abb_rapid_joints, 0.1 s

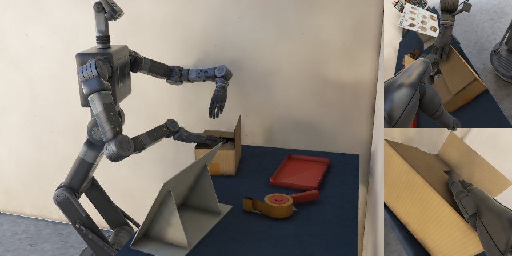R joints 22 25 -60 105 -12 -52 57, 442 -8 838, 32 16 -93, 89 29 35, 28, tips 56 104 74, 26 140 100, 5 153 101, -18 145 96, -40 122 87. L joints 58 39 -53 77 98 -86 -73, 484 195 966, 1 -1 -100, 19 98 0, 96, tips 15 36 106, 21 -130 106, 4 -131 108, -13 -131 104, -31 -125 84. Torso joints 378. Base. Camera 678 -1995 1592, -14 94 -30, 99 13 -4
T_ROB_R: MoveAbsJ [21.8,24.6,-59.9,104.7,-11.9,-51.8,56.9], vmax, fine, tool0;
T_ROB_R: g_MoveTo 27.8;
T_ROB_R: Set_thumb [55.8,103.8,74.4];
T_ROB_R: Set_index [26.1,139.9,100.2];
T_ROB_R: Set_middle [4.8,153.4,101.5];
T_ROB_R: Set_ring [-17.6,145.4,96.1];
T_ROB_R: Set_little [-39.8,121.6,87.1];
T_ROB_L: MoveAbsJ [58.0,39.3,-53.1,76.6,98.0,-86.2,-72.6], vmax, fine, tool0;
T_ROB_L: g_MoveTo 96.0;
T_ROB_L: Set_thumb [15.2,36.5,105.6];
T_ROB_L: Set_index [21.1,-130.1,106.4];
T_ROB_L: Set_middle [4.4,-130.5,108.1];
T_ROB_L: Set_ring [-12.7,-130.7,104.5];
T_ROB_L: Set_little [-30.6,-124.9,83.5];
Set_torso [377.6];
Set_base [0.0,0.0,0.0];

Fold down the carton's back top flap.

T_ROB_R: MoveAbsJ [21.7,24.6,-60.1,104.5,-11.3,-51.8,56.9], vmax, fine, tool0;
T_ROB_R: g_MoveTo 28.1;
T_ROB_R: Set_thumb [56.0,104.2,74.7];
T_ROB_R: Set_index [26.0,140.6,99.1];
T_ROB_R: Set_middle [4.5,153.5,101.4];
T_ROB_R: Set_ring [-17.6,144.5,97.6];
T_ROB_R: Set_little [-39.9,122.4,83.8];
T_ROB_L: MoveAbsJ [53.6,41.4,-53.2,74.4,98.1,-85.3,-80.1], vmax, fine, tool0;
T_ROB_L: Set_thumb [15.2,36.5,105.4];
T_ROB_L: Set_index [21.2,-129.3,107.1];
T_ROB_L: Set_middle [4.2,-129.7,108.6];
T_ROB_L: Set_ring [-12.7,-130.6,104.5];
T_ROB_L: Set_little [-30.5,-124.7,83.6];
Set_base [0.0,-0.1,0.0];
